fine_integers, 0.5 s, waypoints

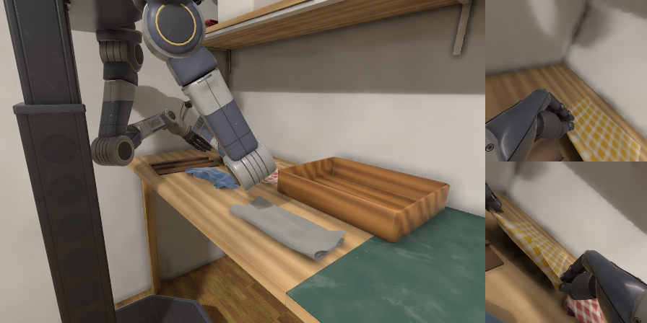R 440 79 811, 37 8 -93, 91 19 38, 0, tips 14 40 125, 21 50 125, 4 48 126, -13 47 122, -28 49 109. L 443 309 835, 68 -48 -56, -47 -87 17, 0, tips 16 -39 126, 22 -51 126, 3 -47 126, -13 -47 122, -28 -49 109. Base. Camera -116 -705 1070, 56 78 -27, 81 -58 1
43957,7934,81050,18052,22292,4374,0,1376,3952,12533,2059,4973,12538,440,4787,12559,-1281,4670,12180,-2765,4867,10902,44264,30910,83451,24322,-5019,12176,0,1584,-3868,12564,2235,-5110,12592,314,-4698,12574,-1281,-4714,12194,-2787,-4912,10909,0,0,0

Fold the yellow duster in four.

41556,7868,79373,18206,22495,3941,0,1679,5623,11981,1975,4077,12280,469,4358,12350,-1280,4740,12177,-2762,4933,10900,41788,30894,82712,24178,-5854,12126,0,1666,-5620,11968,1974,-4100,12218,390,-4324,12374,-1281,-4708,12194,-2769,-4986,10905,-42,8,2
